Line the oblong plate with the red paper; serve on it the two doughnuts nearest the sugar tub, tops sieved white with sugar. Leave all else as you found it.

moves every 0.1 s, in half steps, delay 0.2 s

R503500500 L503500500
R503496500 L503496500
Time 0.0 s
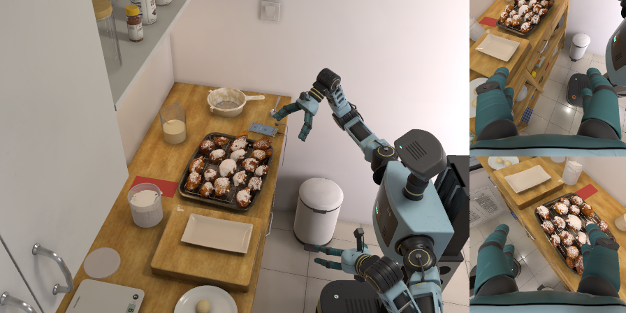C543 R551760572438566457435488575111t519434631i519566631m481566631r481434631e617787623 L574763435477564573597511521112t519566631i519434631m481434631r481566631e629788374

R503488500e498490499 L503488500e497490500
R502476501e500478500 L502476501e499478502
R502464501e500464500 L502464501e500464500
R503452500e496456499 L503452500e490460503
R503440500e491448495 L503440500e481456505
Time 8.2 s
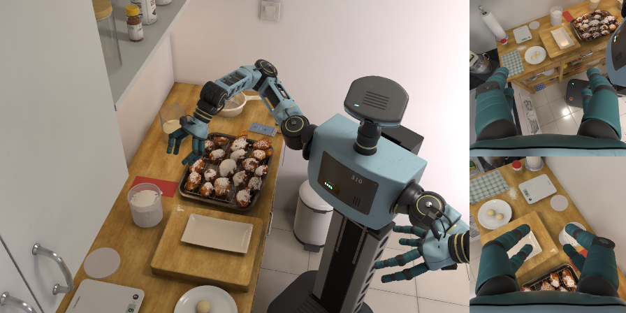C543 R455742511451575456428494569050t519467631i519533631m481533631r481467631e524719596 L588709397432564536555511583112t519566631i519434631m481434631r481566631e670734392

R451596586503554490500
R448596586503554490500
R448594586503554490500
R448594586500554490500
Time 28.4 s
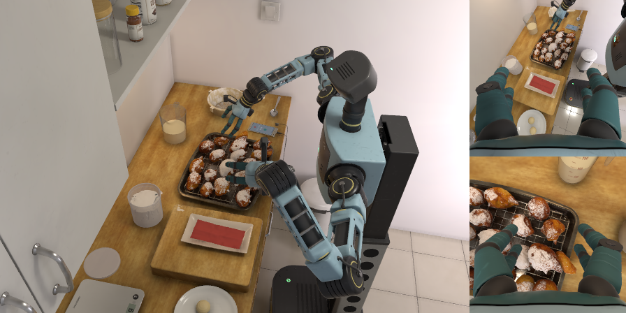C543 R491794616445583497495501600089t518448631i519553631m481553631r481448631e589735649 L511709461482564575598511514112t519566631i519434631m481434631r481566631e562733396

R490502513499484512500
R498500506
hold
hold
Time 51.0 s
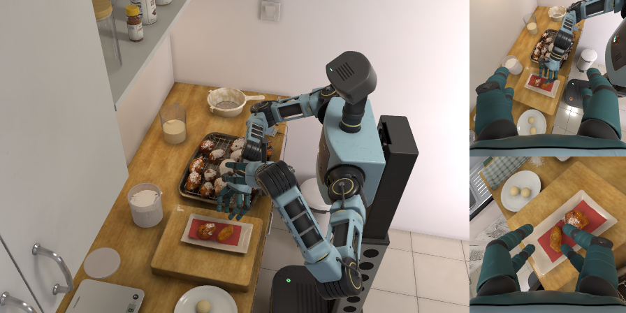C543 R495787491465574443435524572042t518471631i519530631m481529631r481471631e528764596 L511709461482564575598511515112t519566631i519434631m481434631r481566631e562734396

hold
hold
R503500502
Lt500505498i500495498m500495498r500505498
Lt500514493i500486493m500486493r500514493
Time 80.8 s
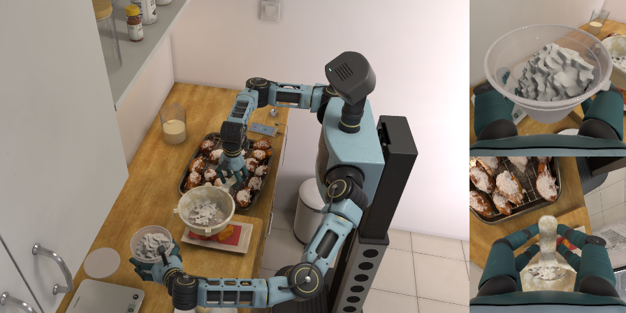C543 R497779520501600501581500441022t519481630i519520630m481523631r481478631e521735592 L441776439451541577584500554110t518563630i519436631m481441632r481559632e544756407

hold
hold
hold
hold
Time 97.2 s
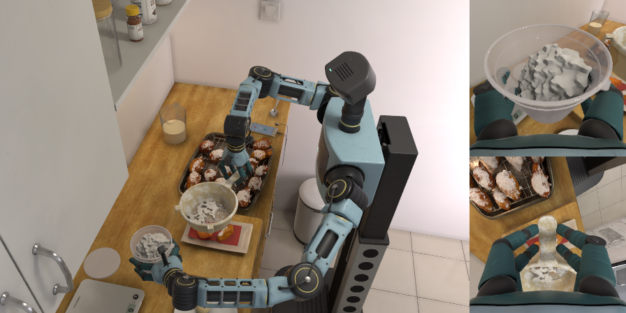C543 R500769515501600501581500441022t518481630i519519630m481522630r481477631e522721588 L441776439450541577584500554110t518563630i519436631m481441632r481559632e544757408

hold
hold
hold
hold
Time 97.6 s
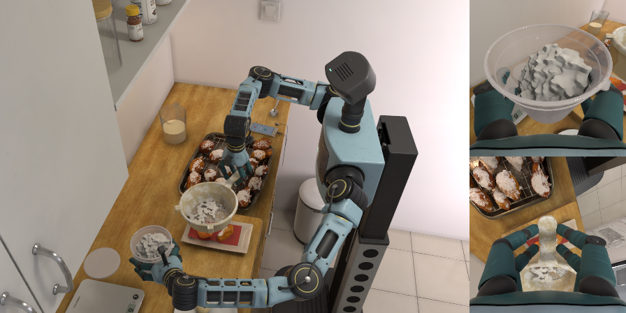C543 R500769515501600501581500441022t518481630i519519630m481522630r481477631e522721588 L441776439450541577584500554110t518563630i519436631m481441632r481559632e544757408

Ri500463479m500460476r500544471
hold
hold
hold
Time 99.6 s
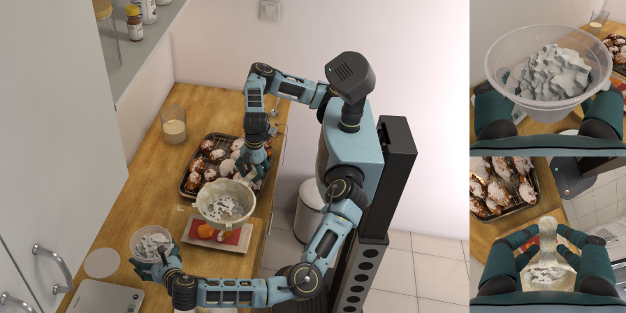C543 R514762513500600501581500441022t518481630i519519630m481522630r481478631e523717589 L440776439451541577584500554110t518563630i519436631m481441632r481559632e544757408

R505444504
R510590503
R511550506
R505406506
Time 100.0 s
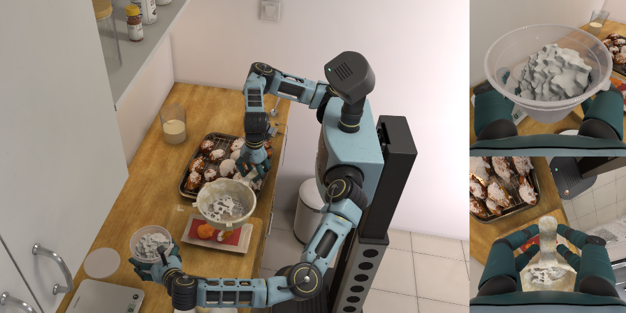C543 R514762514500600501581500441022t518481630i519519630m481522630r481478631e523717589 L440776439451541577584500554110t518563630i519436631m481441632r481559632e544757408

R504444505
R509590505
R512550504
R506406505
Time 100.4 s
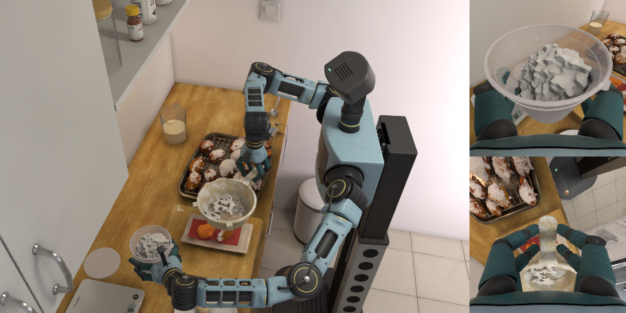C543 R514762514500600501581500441022t518481630i519520630m481522630r481478631e523717589 L440776439451541577584500554110t518563630i519436631m481441632r481559632e544757408

R504446505
R509590505
R511550506
R506406505
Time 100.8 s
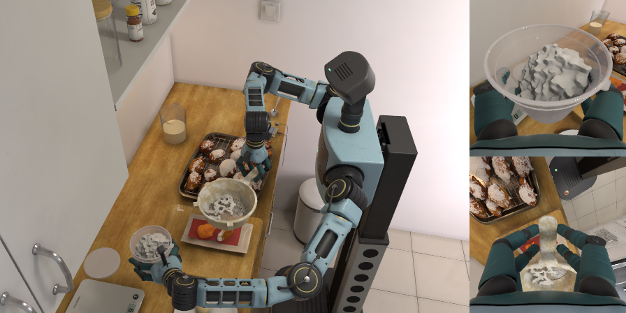C543 R515762514500600501581500441022t518481630i519520630m481523630r481478631e523717590 L440776439451541577584500554110t518563630i519436631m481441632r481559632e544757408

R504446505
R509590505
R511550506
R506406505
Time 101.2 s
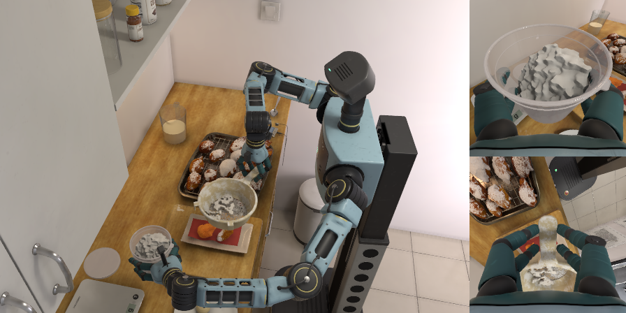C543 R515762514500600501581500441022t518481630i519520630m481523630r481478631e523717590 L440776439451541577584500554110t518563630i519436631m481441632r481559632e544757408

R504446505
R510590503
R511550506
R506406505
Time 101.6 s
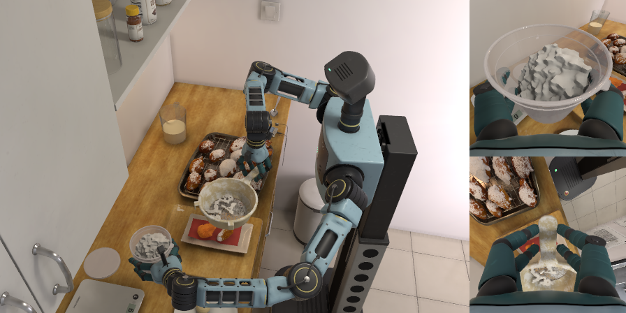C543 R515762515500600501581500441022t518481630i519520630m481523630r481478631e523717590 L440776439451541577584500554110t518563630i519436631m481441632r481559632e544757408

R504446505
R510590503
R511550506
R508406506
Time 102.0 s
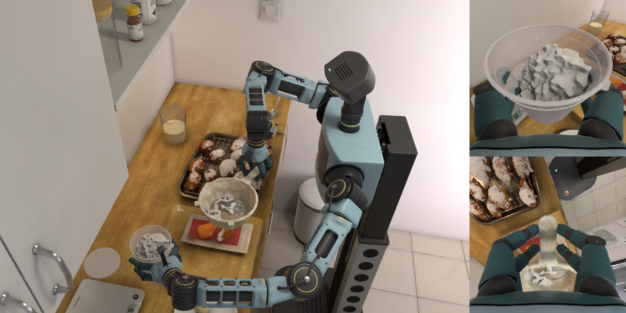C543 R516765515500600501581500441022t518481630i519520630m481523630r481478631e523720591 L441776439451541577584500554110t518563630i519436631m481441632r481559632e544757408

R504446505
R509590505
R509552505
R506406505
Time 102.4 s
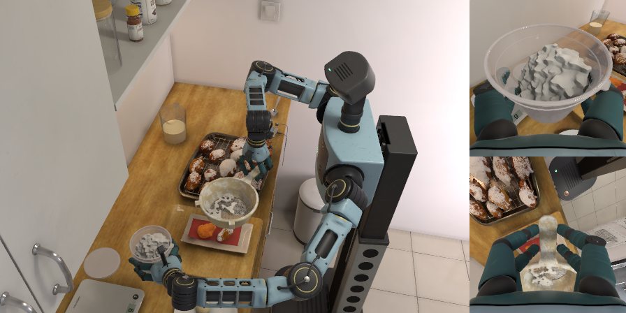C543 R516765515500600501581500441022t518481630i519520630m481523630r481478631e523720591 L441776439451541577584500554110t518563630i519436631m481441632r481559632e544757408

R504446505
R512590504
R511552506
R508408506
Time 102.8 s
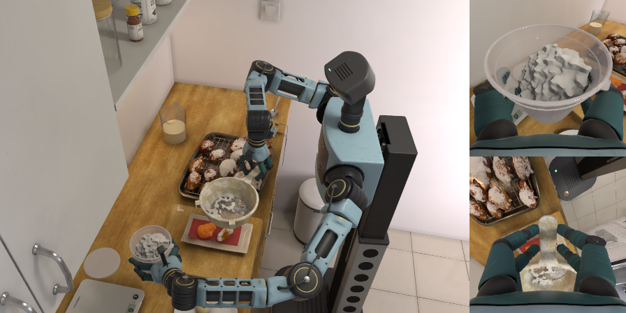C543 R516762516500600501581500441022t518481630i519520630m481523630r481478631e523717591 L440776439451541577584500554110t518563630i519436631m481441632r481559632e544757408

R504446505
R510590503
R509550505
R506408505
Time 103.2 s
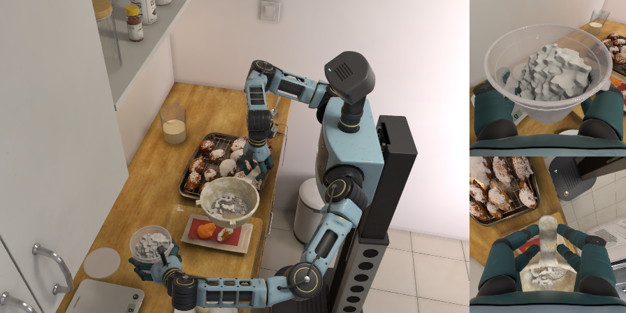C543 R517762516500600501581500441022t518481630i519520630m481523631r481478631e523717592 L440776439451541577584500554110t518563630i519436631m481441632r481559632e544757408

R504446505t500524490i500462478m500458475
R511594506
R511566506
R508412506
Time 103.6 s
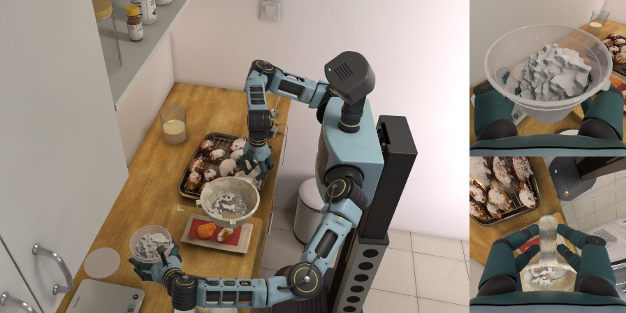C543 R517765516500600501581500441022t518481630i519520630m481523631r481478631e523720592 L441776439451541577584500554110t518563630i519436631m481441632r481559632e544757408

R506336505
R510382503
hold
hold
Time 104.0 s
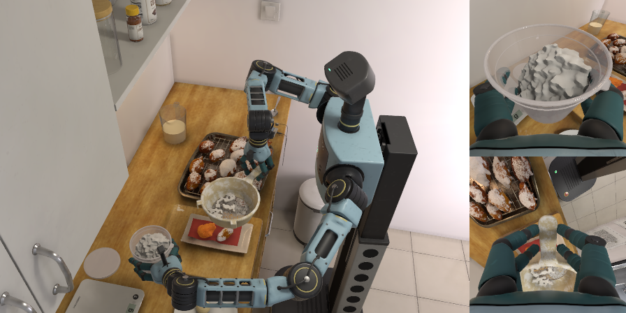C543 R518758517500600501581500441022t518481630i519520630m481523631r481478631e524714592 L440776439451541577584500554110t518563630i519436631m481441632r481559632e544757408

hold
hold
hold
hold
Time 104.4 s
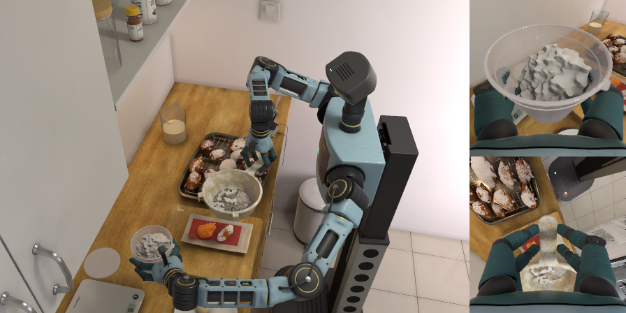C543 R518755517501600501581500441022t518481630i519520630m481523631r481478631e525713592 L441776439451541577584500554110t518563630i519436631m481441632r481559632e544757408

R506498502
hold
hold
hold
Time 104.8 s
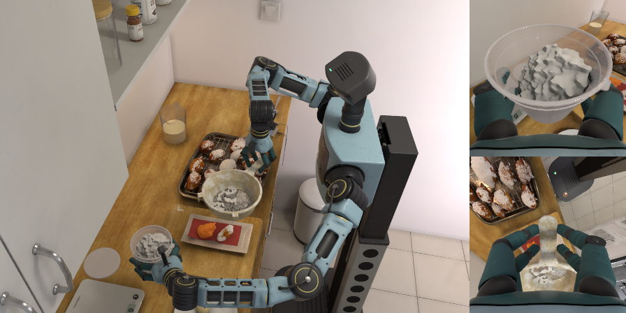C543 R518755517501600501581500441022t518481630i519520630m481523631r481478631e525713591 L441776439450541577584500554110t518563630i519436631m481441632r481559632e544757408

hold
hold
hold
hold
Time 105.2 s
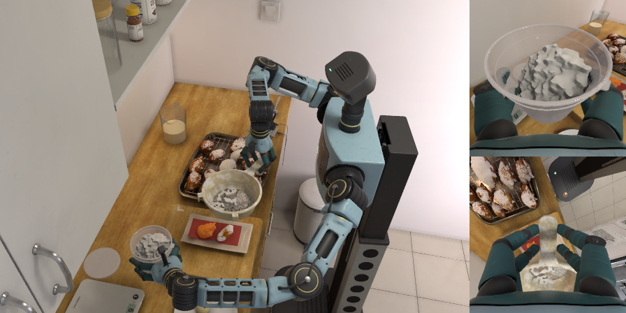C543 R518755517501600501581500441022t518481630i519520630m481523631r481478631e524713591 L441776439451541577584500554110t518563630i519436631m481441632r481559632e544757408

hold
hold
hold
hold
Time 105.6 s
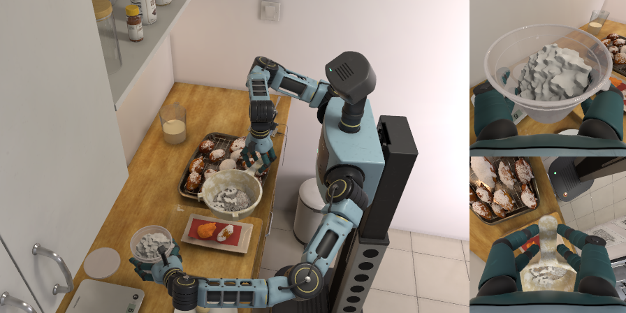C543 R518755517501600501581500441022t518481630i519520630m481523631r481478631e525713591 L441776439450541577584500554110t518563630i519436631m481441632r481559632e544757408

hold
hold
hold
hold
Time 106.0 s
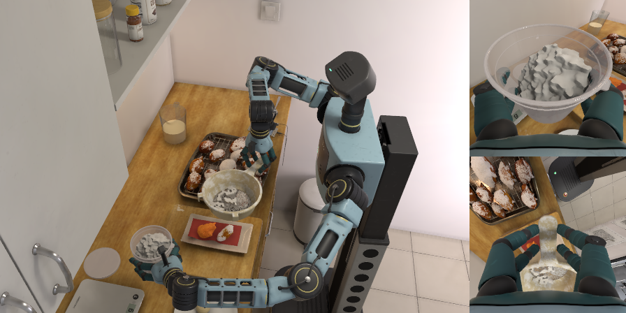C543 R518755517501600501581500441022t518481630i519520630m481523631r481478631e524713591 L441776439450541577584500554110t518563630i519436631m481441632r481559632e544757408

hold
hold
hold
hold
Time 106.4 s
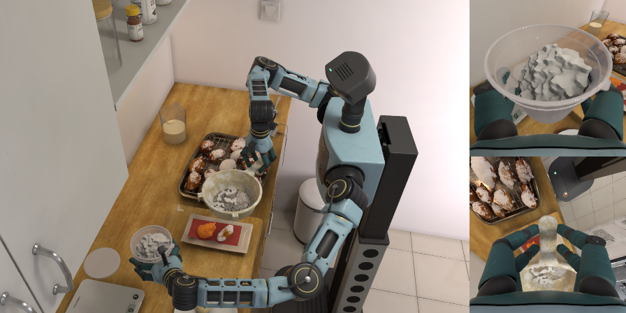C543 R518755517501600501581500441022t518481630i519520630m481523631r481478631e524713591 L441776439450541577584500554110t518563630i519436631m481441632r481559632e544757408

hold
hold
hold
hold
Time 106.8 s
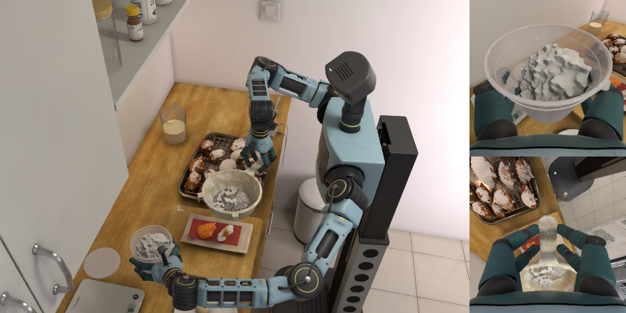C543 R518755517501600501581500441022t518481630i519520630m481523631r481478631e525713591 L441776439450541577584500554110t518563630i519436631m481441632r481559632e544757408

hold
hold
hold
hold
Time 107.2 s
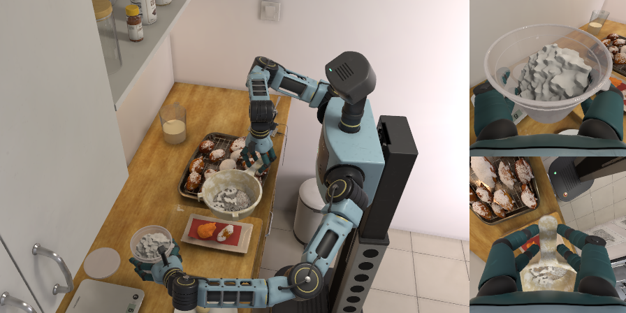C543 R518755517501600501581500441022t518481630i519520630m481523631r481478631e525713591 L441776439450541577584500554110t518563630i519436631m481441632r481559632e544757408

hold
hold
hold
hold
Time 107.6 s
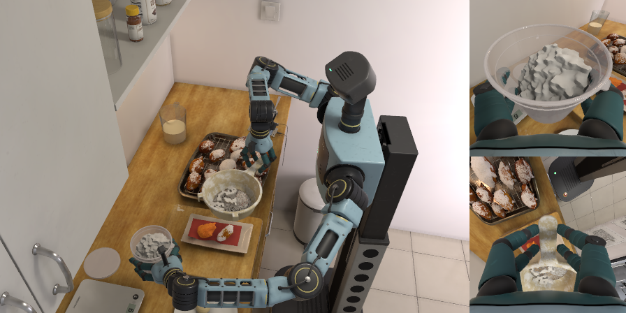C543 R518755517501600501581500441022t518481630i519520630m481523631r481478631e525713591 L441776439450541577584500554110t518563630i519436631m481441632r481559632e544757408

hold
hold
hold
hold
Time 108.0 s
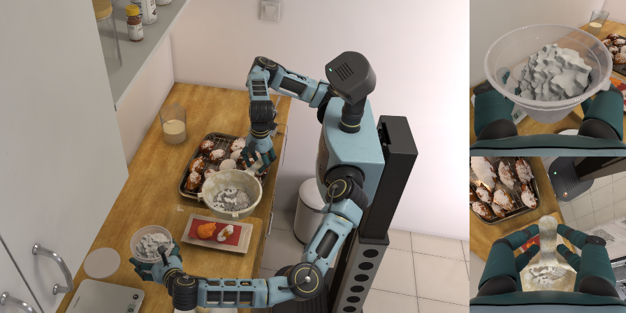C543 R518755517501600501581500441022t518481630i519520630m481523631r481478631e524713591 L441776439450541577584500554110t518563630i519436631m481441632r481559632e544757408

hold
hold
hold
hold
